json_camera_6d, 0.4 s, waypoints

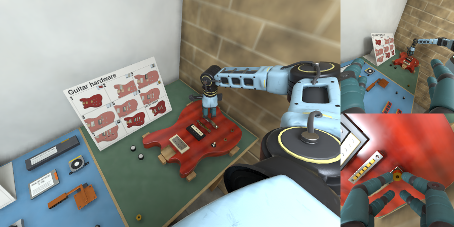R 187 0 777, 12 66 75, 5 -75 65, 14, tips 19 -15 130, 19 15 131, -19 12 130, -19 -12 130. L -471 246 189, 51 -55 66, 82 9 -57, 112, tips 19 66 131, 19 -66 131, -19 -66 131, -19 66 131. Base. Head -38 49. Camera 664, 0 -66 -75
{"right": {"position": [0.187, 0.000, 0.777], "rotation": [-0.992, 0.045, 0.120, 0.045, -0.754, 0.655], "gripper": 0.014, "thumb": [0.019, -0.015, 0.130], "index": [0.019, 0.015, 0.131], "middle": [-0.019, 0.012, 0.130], "ring": [-0.019, -0.012, 0.130]}, "left": {"position": [-0.471, 0.246, 0.189], "rotation": [-0.252, -0.833, -0.492, 0.820, 0.087, -0.566], "gripper": 0.112, "thumb": [0.019, 0.066, 0.131], "index": [0.019, -0.066, 0.131], "middle": [-0.019, -0.066, 0.131], "ring": [-0.019, 0.066, 0.131]}, "base": [0.000, 0.000, 0.000], "head": [-0.657, 0.854]}

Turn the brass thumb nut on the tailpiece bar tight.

{"right": {"position": [0.177, 0.012, 0.767], "rotation": [-0.389, -0.610, 0.691, 0.920, -0.297, 0.256], "gripper": 0.000, "thumb": [0.019, -0.007, 0.128], "index": [0.019, 0.004, 0.126], "middle": [-0.019, 0.003, 0.126], "ring": [-0.019, -0.003, 0.126]}, "left": {"position": [-0.470, 0.246, 0.189], "rotation": [-0.253, -0.834, -0.491, 0.819, 0.086, -0.567], "gripper": 0.112, "thumb": [0.019, 0.066, 0.131], "index": [0.019, -0.066, 0.131], "middle": [-0.019, -0.066, 0.131], "ring": [-0.019, 0.066, 0.131]}, "base": [0.000, 0.000, 0.000], "head": [-0.656, 0.854]}
